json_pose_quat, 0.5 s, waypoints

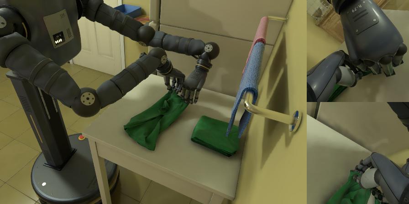R 546 139 872, 10 -5 -99, 45 89 0, 0, tips 15 42 123, 21 56 125, 4 54 125, -12 50 122, -27 52 109. L 626 102 870, -1 0 -100, 34 94 -1, 0, tips 16 -43 122, 21 -58 125, 4 -57 124, -12 -54 122, -27 -56 110. Base. Camera 698 -656 1422, -23 76 -61, 95 31 4
{"right": {"position": [0.546, 0.139, 0.872], "rotation": [0.053, 0.229, 0.972, -0.014], "gripper": 0.000, "thumb": [0.015, 0.042, 0.123], "index": [0.021, 0.056, 0.125], "middle": [0.004, 0.054, 0.125], "ring": [-0.012, 0.050, 0.122], "little": [-0.027, 0.052, 0.109]}, "left": {"position": [0.626, 0.102, 0.870], "rotation": [0.004, -0.170, -0.985, 0.002], "gripper": 0.000, "thumb": [0.016, -0.043, 0.122], "index": [0.021, -0.058, 0.125], "middle": [0.004, -0.057, 0.124], "ring": [-0.012, -0.054, 0.122], "little": [-0.027, -0.056, 0.110]}, "base": [0.000, 0.000, 0.000]}

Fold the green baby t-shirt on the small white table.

{"right": {"position": [0.538, 0.128, 0.909], "rotation": [0.053, 0.221, 0.974, -0.003], "thumb": [0.016, 0.054, 0.118], "index": [0.020, 0.046, 0.122], "middle": [0.005, 0.051, 0.123], "little": [-0.027, 0.053, 0.109]}, "left": {"position": [0.619, 0.092, 0.906], "rotation": [0.003, -0.159, -0.987, 0.009], "thumb": [0.017, -0.052, 0.119], "index": [0.021, -0.051, 0.122], "middle": [0.004, -0.055, 0.123]}}
